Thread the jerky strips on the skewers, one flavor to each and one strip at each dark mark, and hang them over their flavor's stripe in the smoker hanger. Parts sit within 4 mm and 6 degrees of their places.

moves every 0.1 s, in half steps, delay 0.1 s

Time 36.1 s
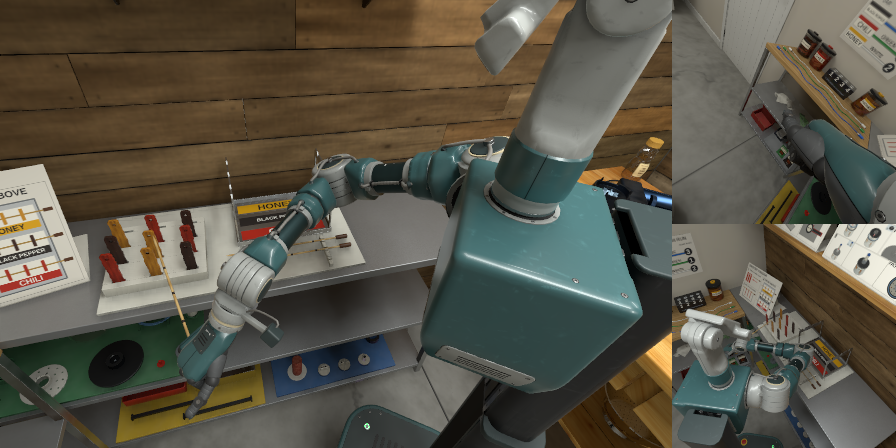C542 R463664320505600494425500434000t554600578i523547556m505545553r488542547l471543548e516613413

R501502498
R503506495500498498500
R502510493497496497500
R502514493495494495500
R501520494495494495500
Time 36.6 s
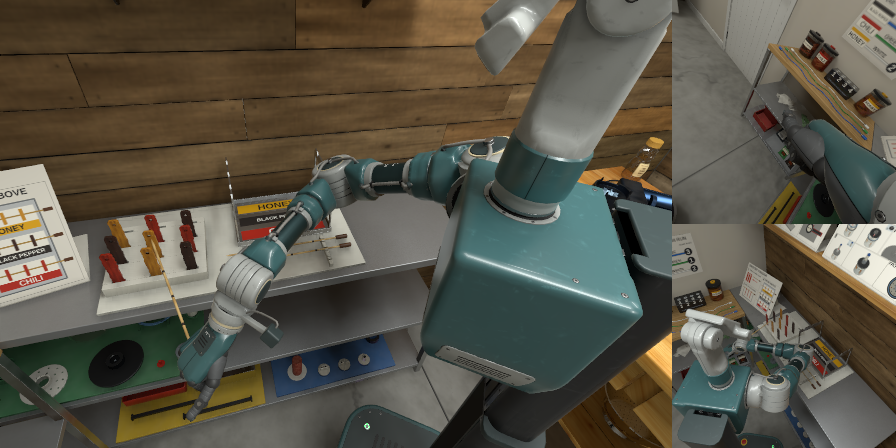C542 R463666319507599493426500433000t554600578i523547556m505545553r488542547l471543548e516613413

R499526496495496497500
R499530496498498499500
R496532501
R491522504
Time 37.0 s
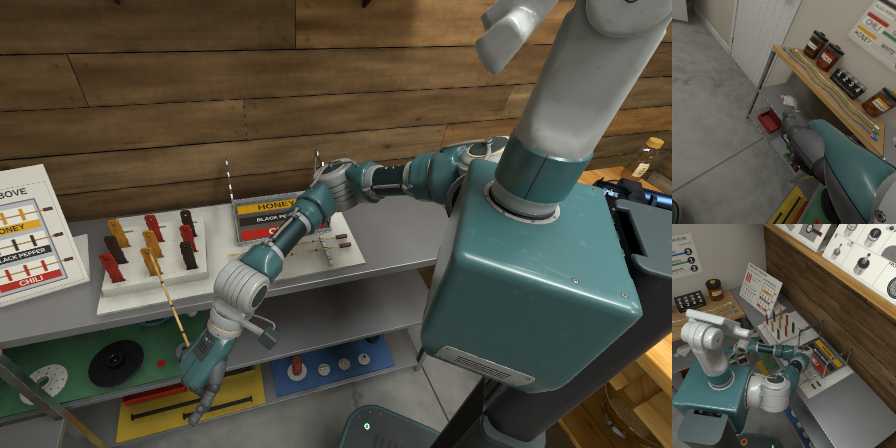C542 R463671319509599490428500431000t554600578i523547556m505545553r488542547l471543548e517615412

R488512509500500500500
R489504507
R493502506
R496500501
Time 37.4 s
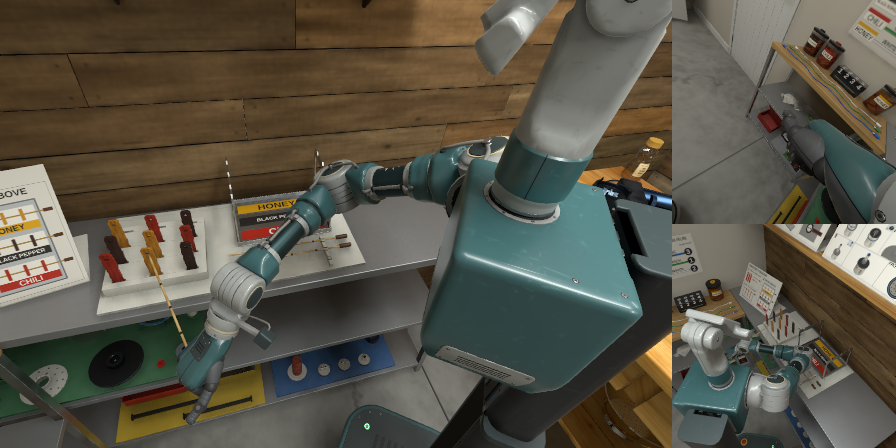C542 R460674321510599490428500431000t554600578i523547556m505545553r488542547l471543548e517616412

hold
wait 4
R502498500
R500498500500500498500
hold
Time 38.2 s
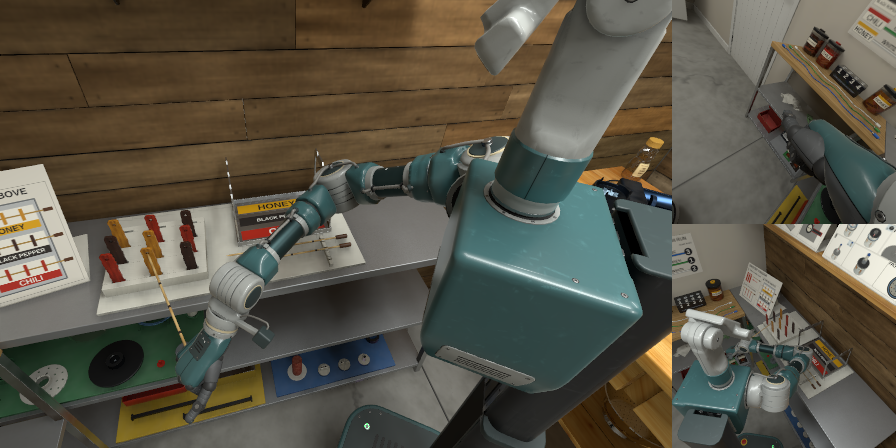C542 R460674321510599490428500431000t554600578i523547556m505545553r488542547l471543548e517616412

R500500500
hold
hold
hold
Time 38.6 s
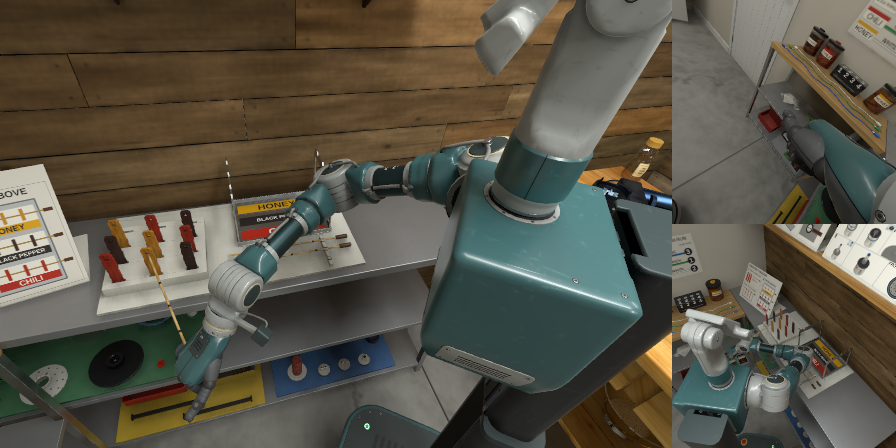C542 R460674321511599490428500431000t554600578i523547556m505545553r488542547l471543548e517616412

hold
R500500498
R498500500
R499500502
R496500507
R494500510
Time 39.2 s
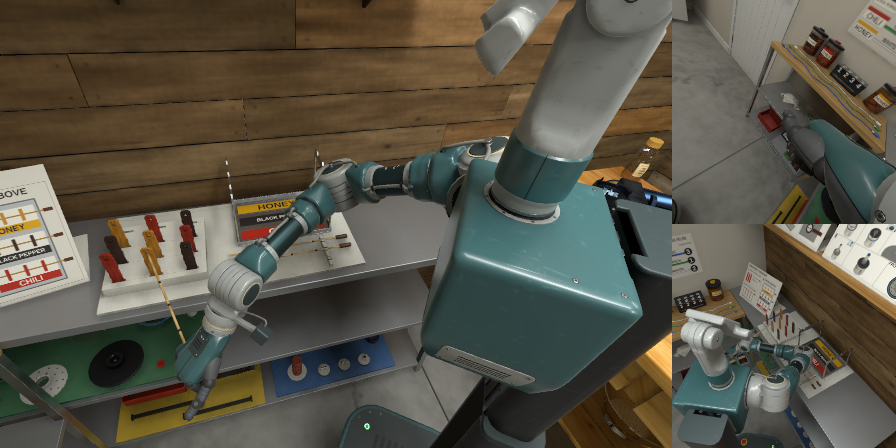C542 R459674322511599490428501431000t554600578i523547556m505545553r488542547l471543548e517616412

R491500513
R491500513
R491498513e498488507
R489498515
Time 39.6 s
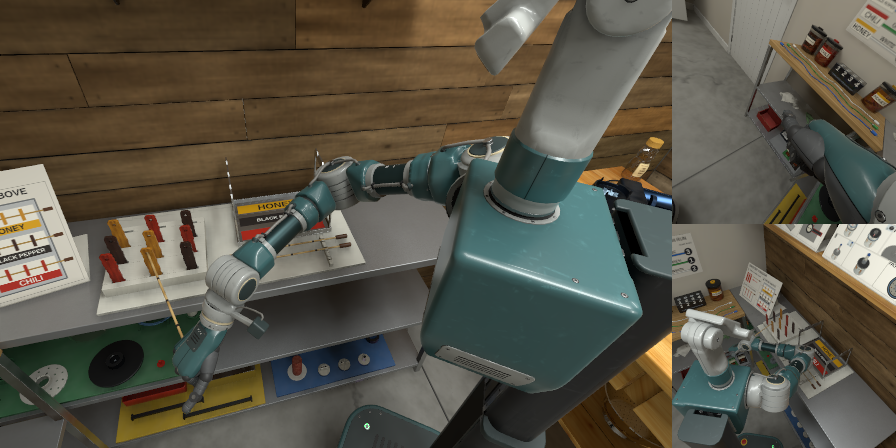C542 R457674325511599490428500431000t554600578i523547556m505545553r488542547l471543548e517615413

R483500523
R478500530
R475500535
R474500537
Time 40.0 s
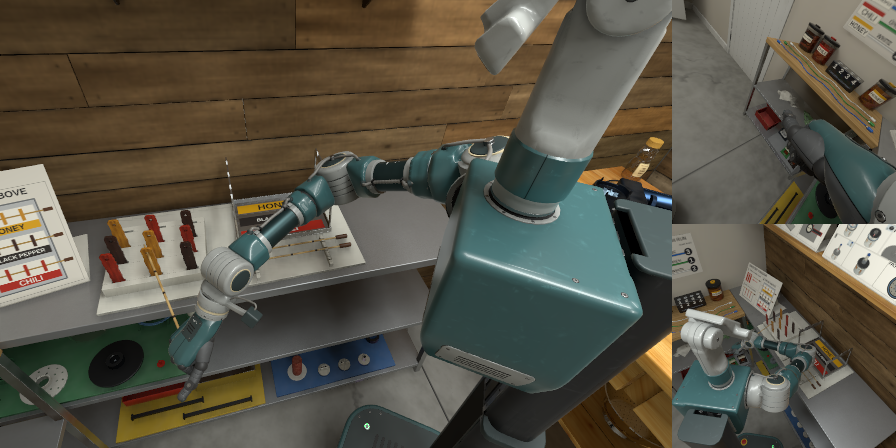C542 R454674330511599490428501431000t554600578i523547556m505545553r488542547l471543548e517613415

R474500537
R474500537
R474500537
R474500537
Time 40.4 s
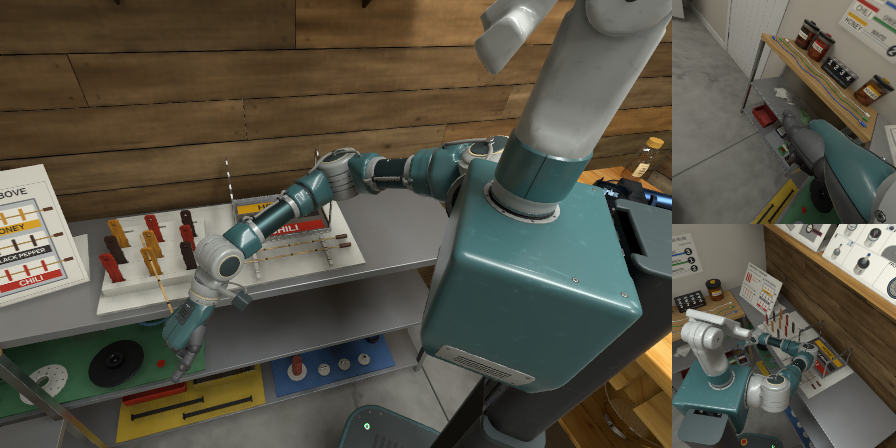C542 R448674339511599490428501431000t554600578i523547556m505545553r488542547l471543548e518611417

R474498537
R475500535
R474500535
R474500535e496494501
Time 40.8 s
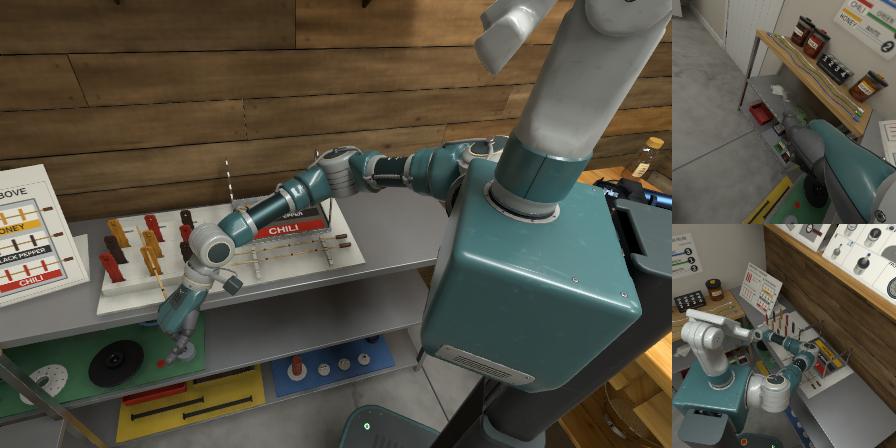C542 R443674347511599490428501431000t554600578i523547556m505545553r488542547l471543548e518610418

R474498537e496492501
R476500537500500502500e496496499
R474500537
R474500537
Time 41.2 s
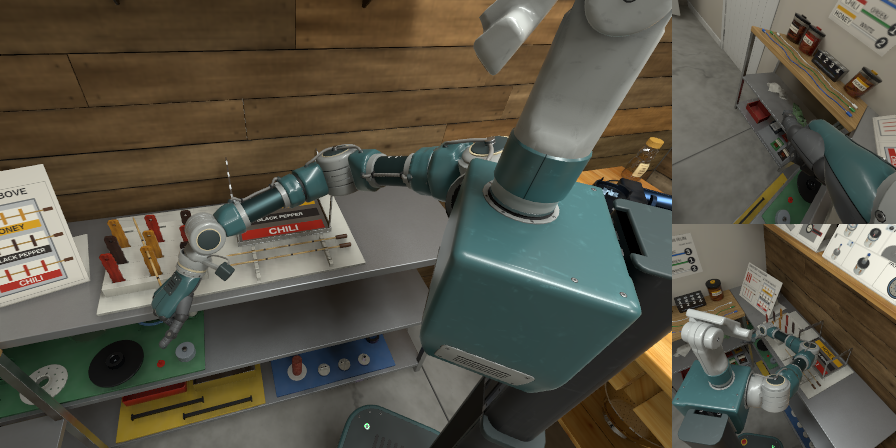C542 R437675355510599490428500431000t554600578i523547556m505545553r488542547l471543548e517609418

R474498535
R475500535
R474500535
R474500537
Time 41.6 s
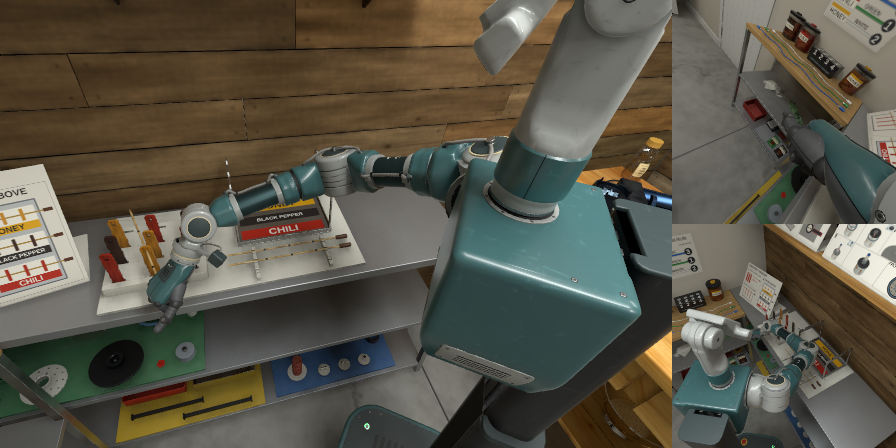C542 R432675363510599490428500431000t554600578i523547556m505545553r488542547l471543548e516609417

R476498537
R477498532
R483498523
R489498513
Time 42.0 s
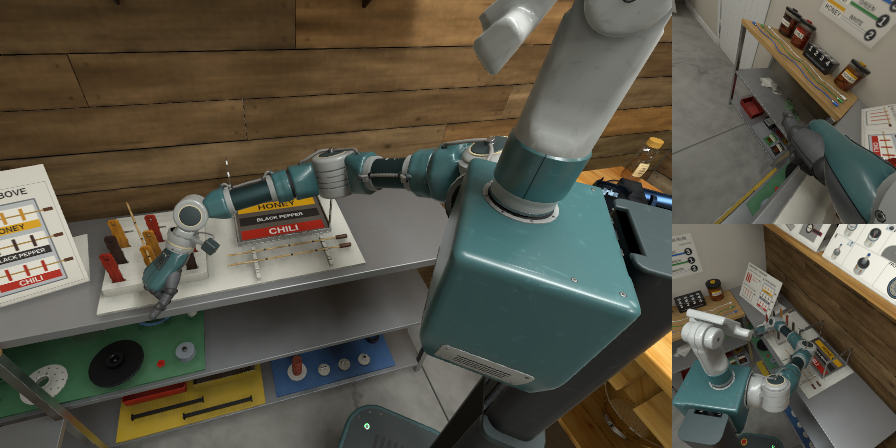C542 R426675370510599490428500431000t554600578i523547556m505545553r488542547l471543548e514609414

R497498505
hold
hold
hold
R501498498
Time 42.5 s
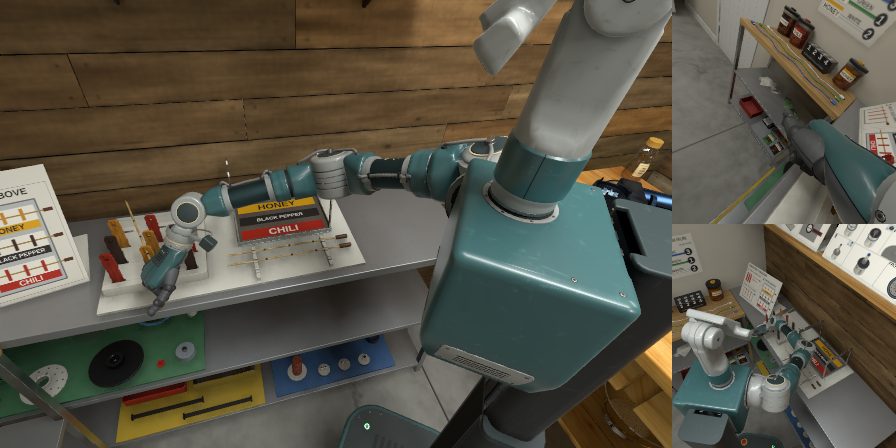C542 R425675372510599490428500431000t554600578i523547556m505545553r488542547l471543548e514609414

R503494497
R503490495
R503484495
R501480498
R502476500502500501500
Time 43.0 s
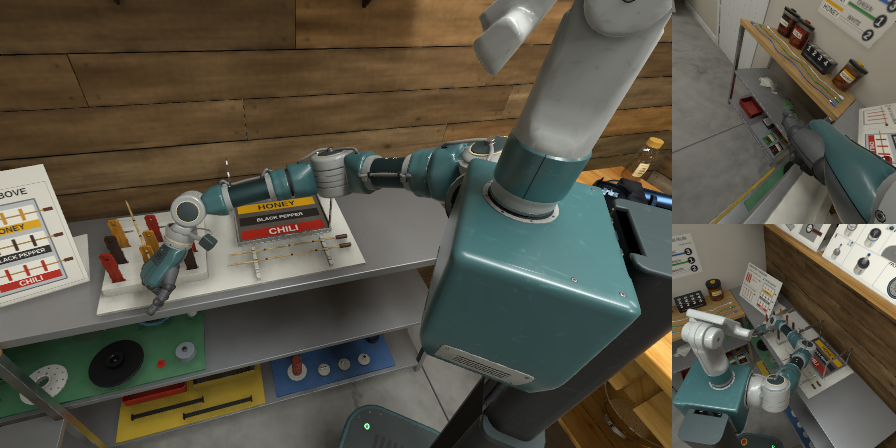C542 R426673371510599490428500431000t554600578i523547556m505545553r488542547l471543548e514608414

R502474500503500503500e498482511
R500472500505500503500
R500468498505500505500
R500468498507500504500
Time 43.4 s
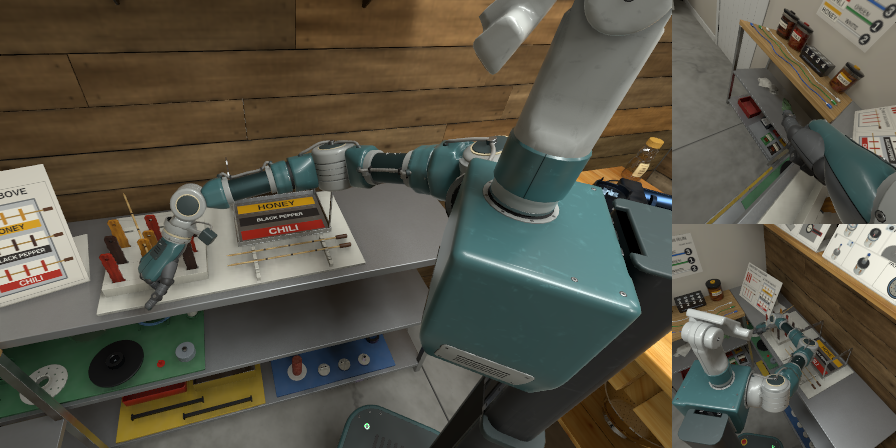C542 R425668372508599492428500431000t554600578i523547556m505545553r488542547l471543548e514605417

R500468500507500504500
R500474500505500503500
R502484500505500503500
R501492498502500501500
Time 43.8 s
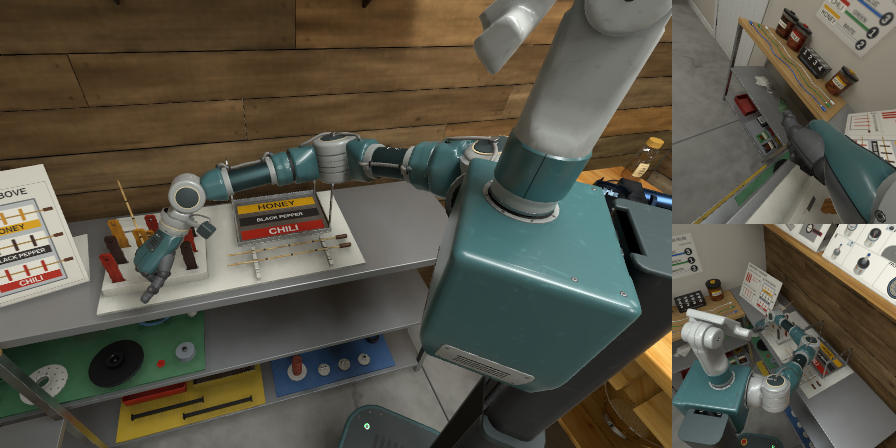C542 R425662372506600496428501431000t554600578i523547556m505545553r488542547l471543548e514602419

hold
hold
R502500491
R505500480498500500500
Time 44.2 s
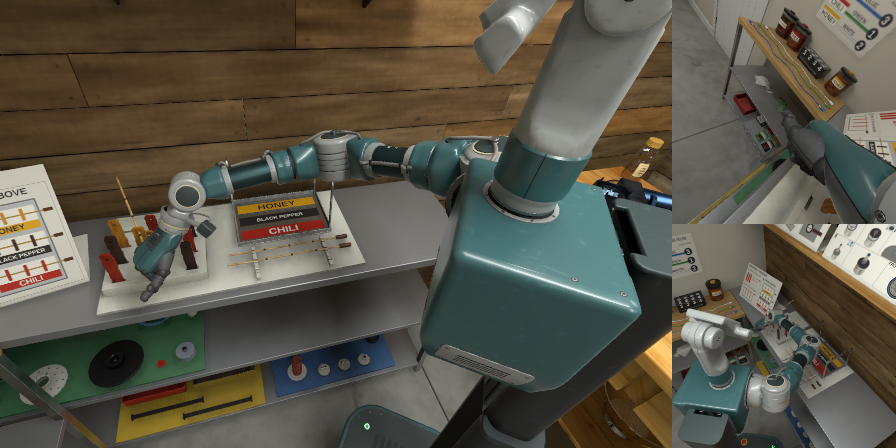C542 R425661372505600497428501431000t554600578i523547556m505545553r488542547l471543548e514601419

R510500463495500503500
R514500447493500506500
R518500432489500507500
R521500419487500507500e501514494
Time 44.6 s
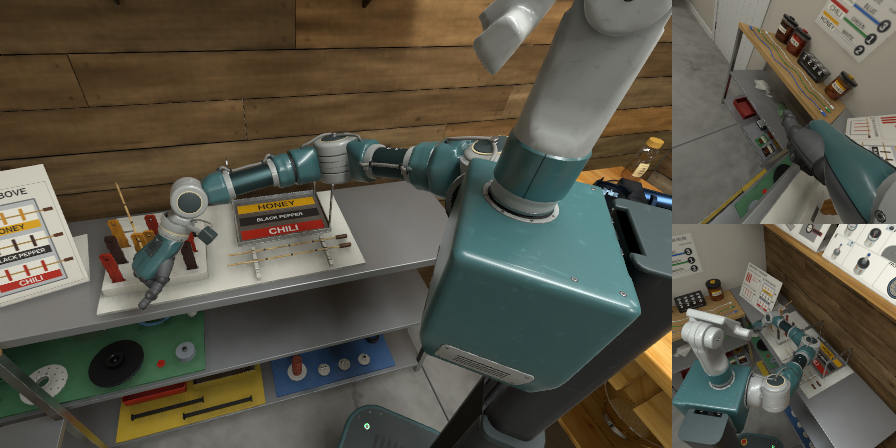C542 R426662366503600494428498431000t554600578i523547556m505545553r488542547l471543548e515603419

R522500414487500507500
R522500414487500507500
R521502425487500505500
R518502438491498504500
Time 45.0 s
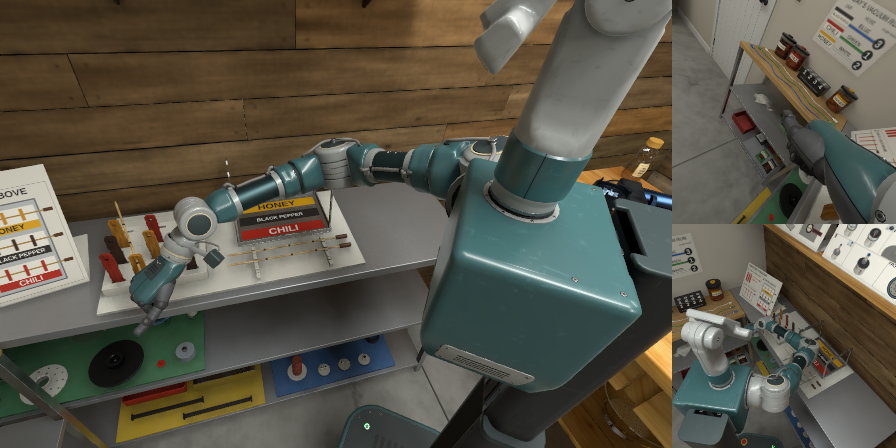C542 R430662349498599485428488432000t554600578i523547556m505545553r488542547l471543548e515606418

R511500458495500503500
R508500473497500503500
R505500486
hold
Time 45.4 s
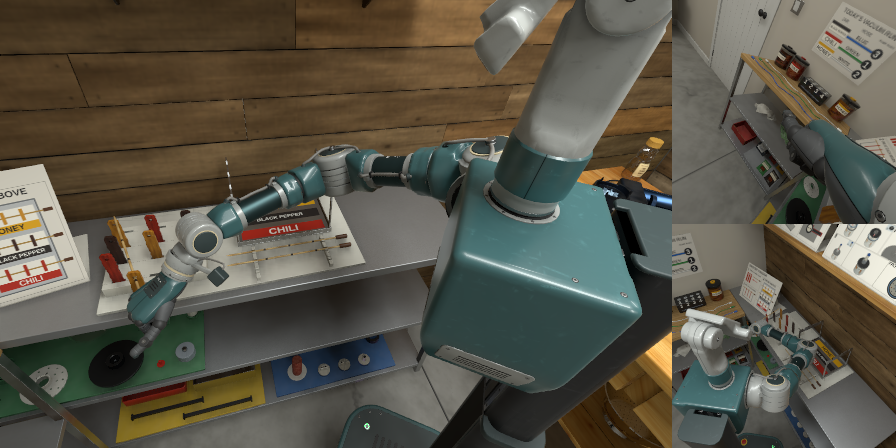C542 R432662340496598480429483432000t554600578i523547556m505545553r488542547l471543548e515608416

hold
hold
R501502498
R500504498500500500500
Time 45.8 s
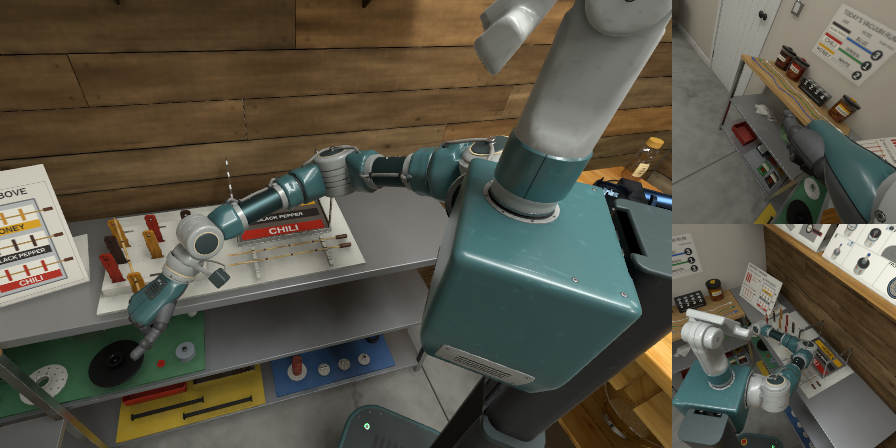C542 R432662339496598479429483432000t554600578i523547556m505545553r488542547l471543548e515609416

R500510498
R500514498498500499500
R500522498
R498526499
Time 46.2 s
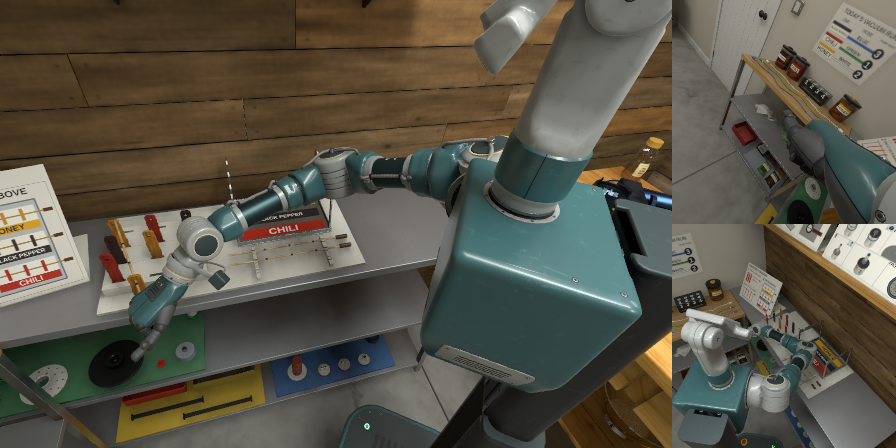C542 R432664339496598479429483432000t554600578i523547556m505545553r488542547l471543548e515610415

R496528499
R494528501
R491520504
R490512509
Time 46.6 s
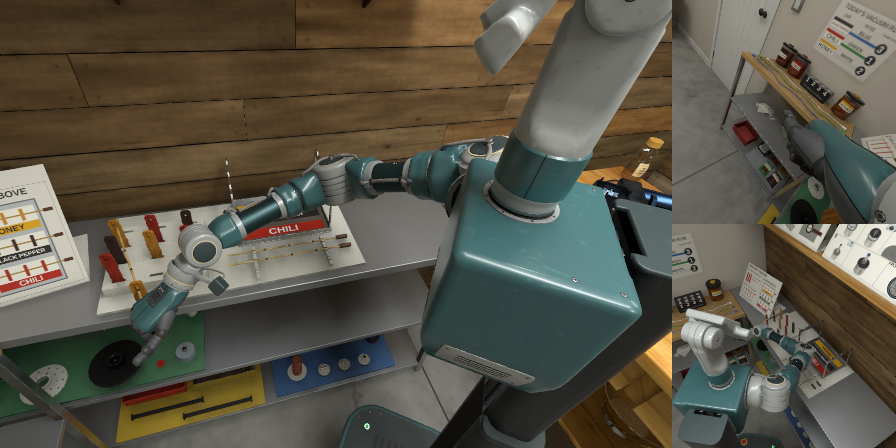C542 R431670340497598478429482432000t554600578i523547556m505545553r488542547l471543548e516613413

R490502509
R495502505
hold
hold
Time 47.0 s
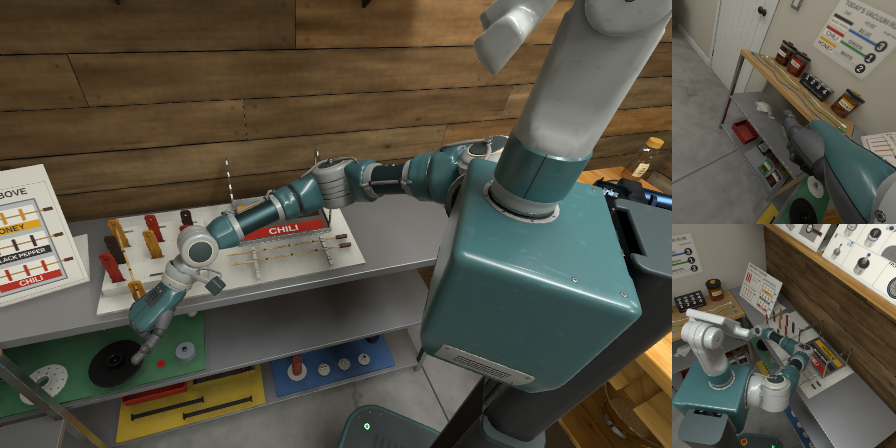C542 R429671342497598478429482432000t554600578i523547556m505545553r488542547l471543548e515614412

hold
R500498498
hold
R500500500502500501500
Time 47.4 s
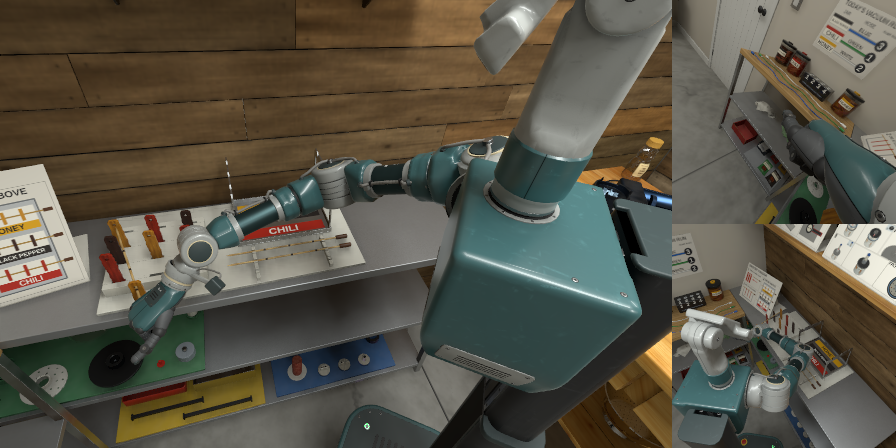C542 R429671342497598478429482432000t554600578i523547556m505545553r488542547l471543548e515614412

R500502500
hold
R500500498
hold
hold
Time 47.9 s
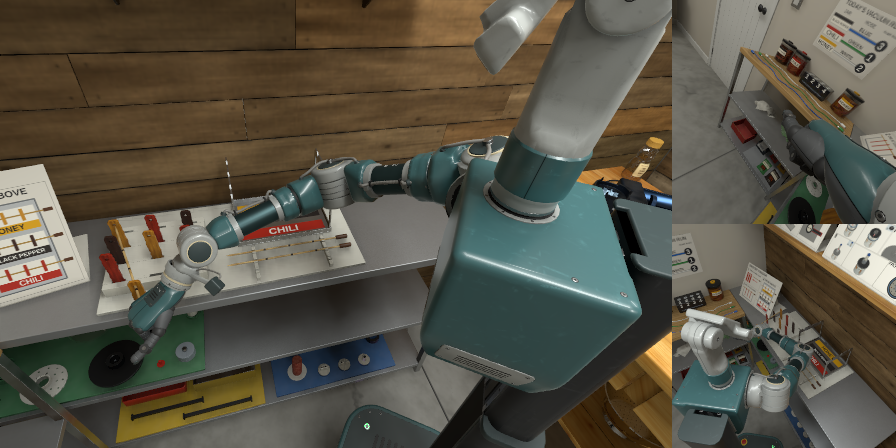C542 R428672342496598479429483432000t554600578i523547556m505545553r488542547l471543548e515614411

hold
R502500500502498501500
hold
R499500502e496494501
R497502503500500502500
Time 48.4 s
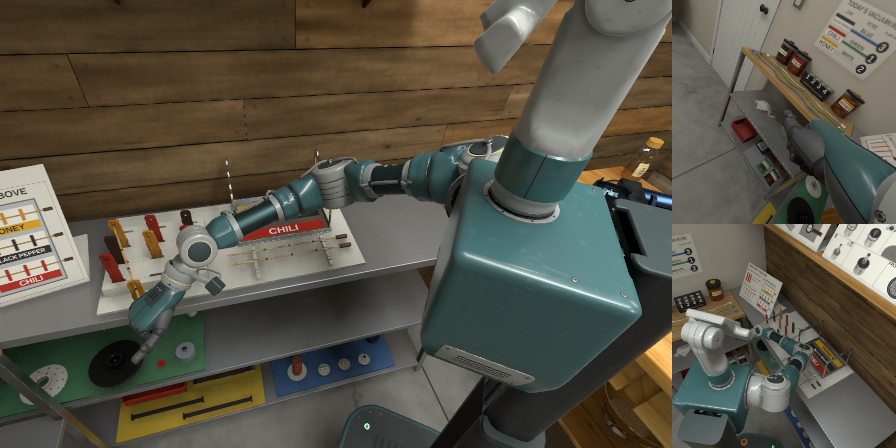C542 R428672343496598480429483431000t554600578i523547556m505545553r488542547l471543548e515613412

R496502507
R494500510
R491498513
R491500513
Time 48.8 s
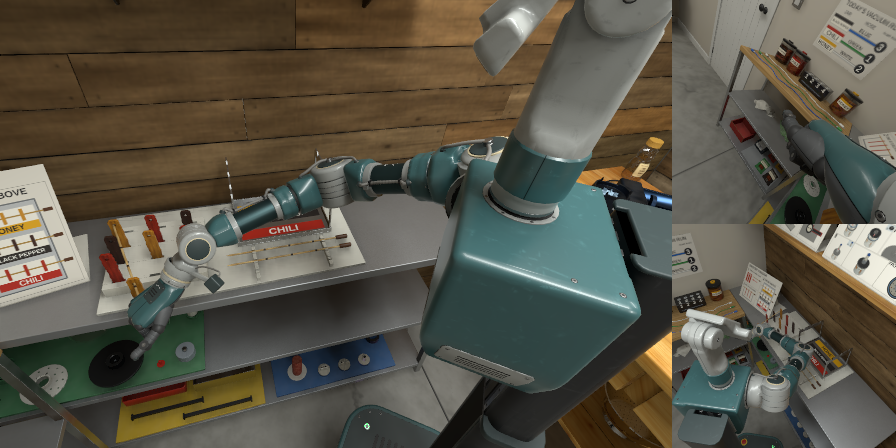C542 R427672345495598480430482431000t554600578i523547556m505545553r488542547l471543548e515613412

R489500515
R488500517
R483498525
R479500532
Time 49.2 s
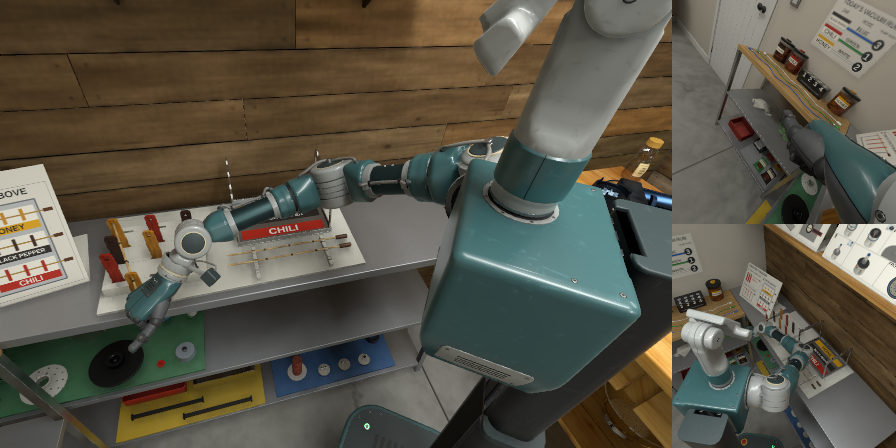C542 R424672348495598480430482431000t554600578i523547556m505545553r488542547l471543548e514613411

R475500535
R477500532
R483500525
R489498515
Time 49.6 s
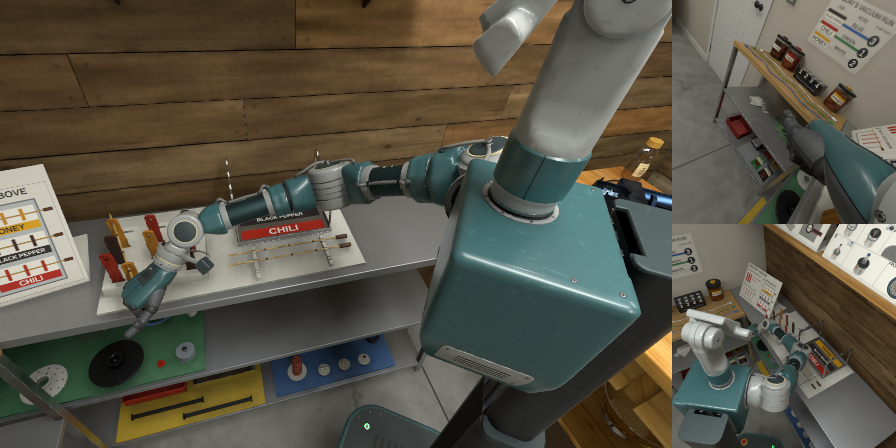C542 R419673356495598480430482431000t554600578i523547556m505545553r488542547l471543548e513613409

R495498505
hold
hold
hold
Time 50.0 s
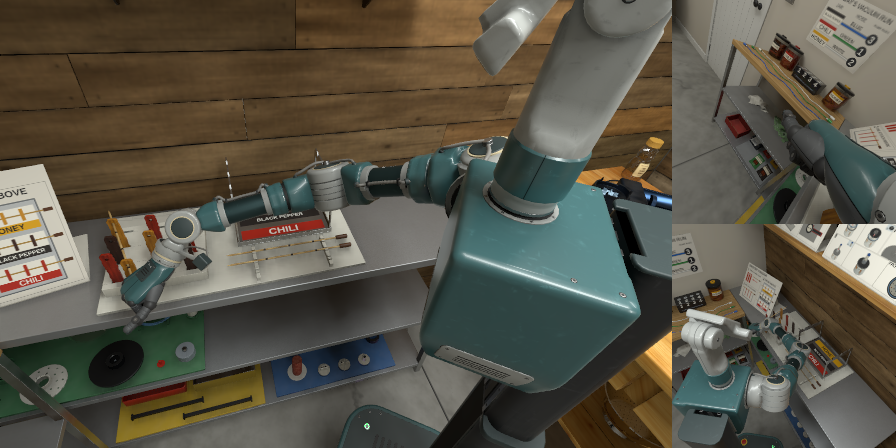C542 R418673357495598480430482431000t554600578i523547556m505545553r488542547l471543548e512613408

hold
R501496498
R503494495
R503490495
R503486495502500501500
R501480498
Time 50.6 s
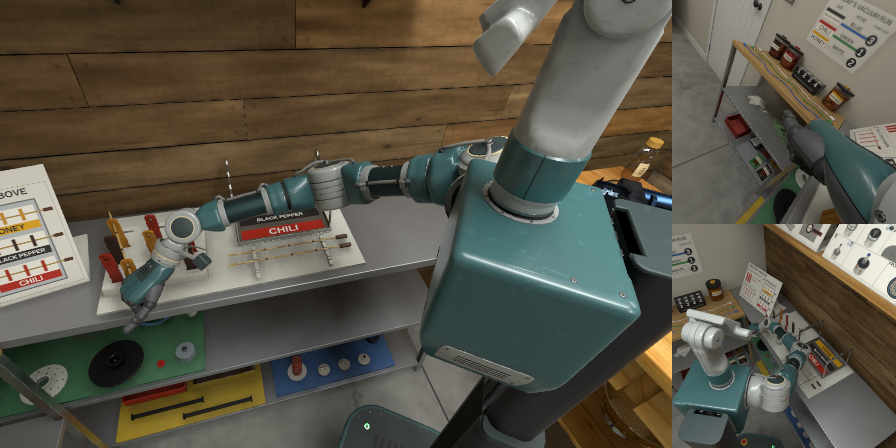C542 R418672357495598480430482431000t554600578i523547556m505545553r488542547l471543548e512613409

R501478498502500501500
R502476500505500503500
R500474500507502504500e497478513
R498472500508502506500e495476514
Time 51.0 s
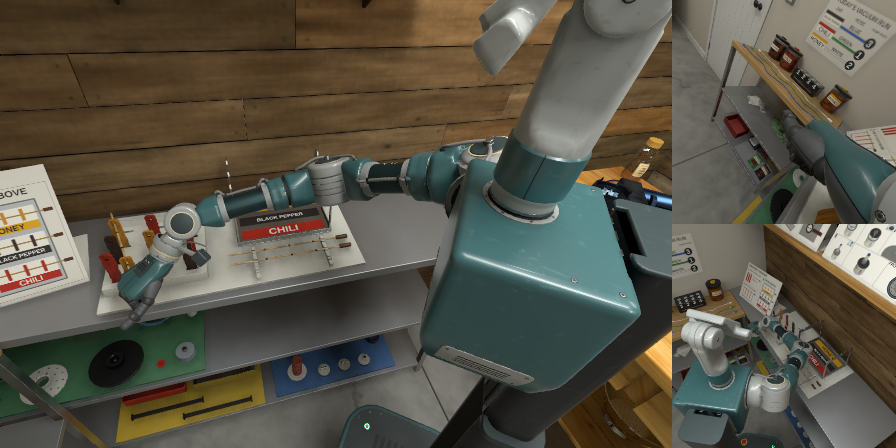C542 R418668357494598482430483431000t554600578i523547556m505545553r488542547l471543548e512611411

R498472500510500506500
R498474500510500506500
R498478500507500504500
R500486498505500503500
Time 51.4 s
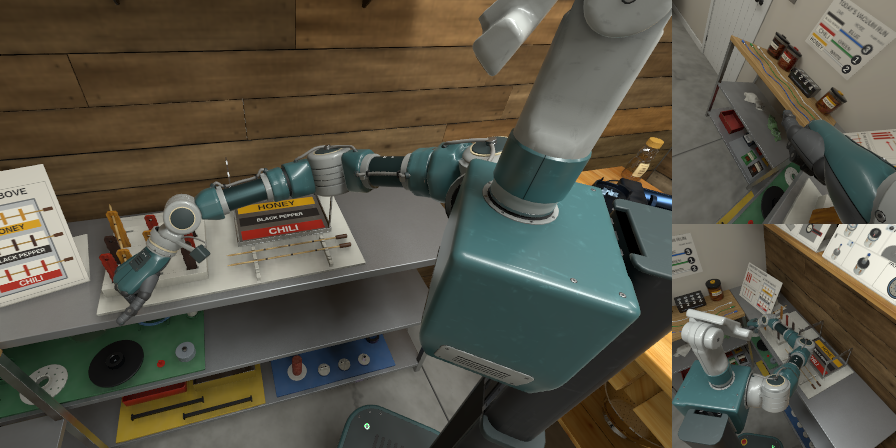C542 R417663358490599487430484430000t554600578i523547556m505545553r488542547l471543548e512606413

hold
hold
hold
R501494498
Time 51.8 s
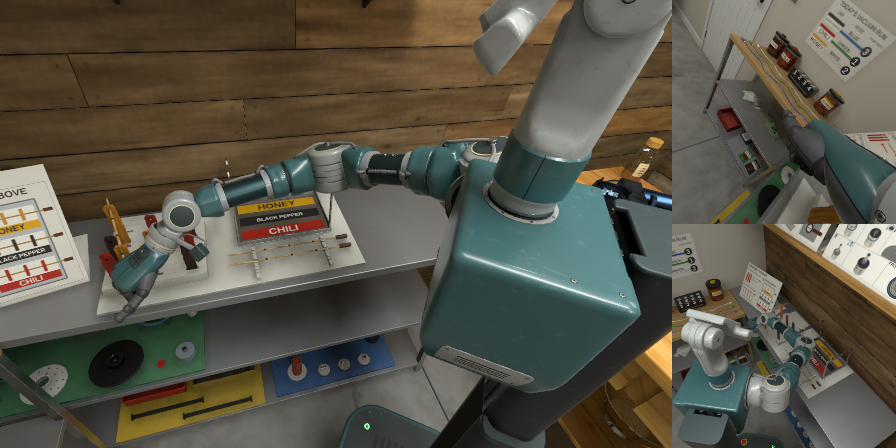C542 R417661358489599489430485430000t554600578i523547556m505545553r488542547l471543548e512605414

R501488498502500501500
R502476500503500503500
R502468500503500505500
R502456501505498505500
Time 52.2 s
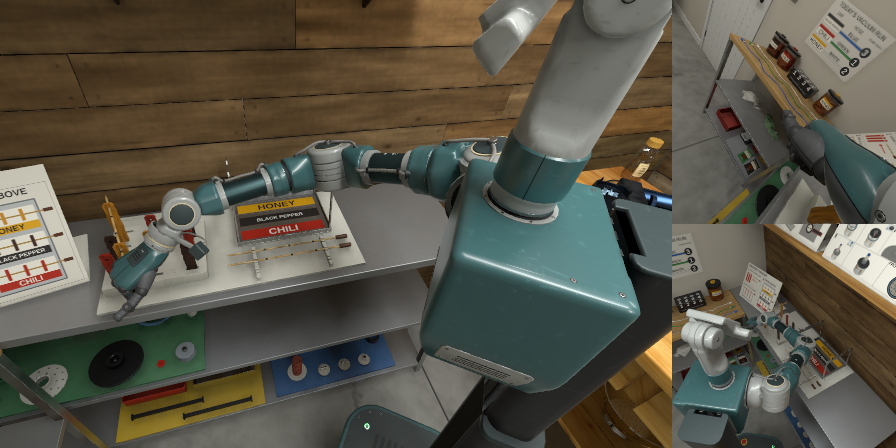C542 R417659358488599490430485430000t554600578i523547556m505545553r488542547l471543548e512604415

R502450501508498506500
R503444503508498506500
R504444501506498507500
R505446497506498507500e499468513
